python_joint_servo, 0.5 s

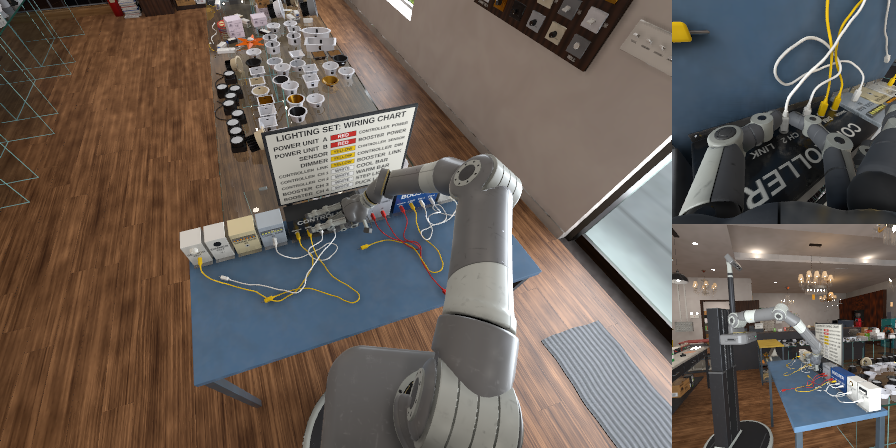R joints 16 79 35 74 -11 46 -131, 660 222 50, -10 58 -81, -36 73 57, 5, tips 0 -14 175, 30 126 156, 0 15 178, -30 122 159. Torso joints 931. Base. Head 5 54. Camera 11 162 970, 59 5 -81, 9 -100 0
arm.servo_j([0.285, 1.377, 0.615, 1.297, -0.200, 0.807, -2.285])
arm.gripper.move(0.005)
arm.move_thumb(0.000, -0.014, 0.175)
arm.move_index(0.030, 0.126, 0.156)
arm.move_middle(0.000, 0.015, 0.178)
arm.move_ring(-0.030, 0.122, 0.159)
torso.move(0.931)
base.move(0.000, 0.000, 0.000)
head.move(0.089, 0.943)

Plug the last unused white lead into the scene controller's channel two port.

arm.servo_j([0.294, 1.376, 0.622, 1.311, -0.191, 0.778, -2.279])
arm.gripper.move(0.000)
arm.move_thumb(0.000, 0.008, 0.164)
arm.move_middle(0.000, -0.020, 0.158)
arm.move_ring(-0.030, 0.124, 0.158)
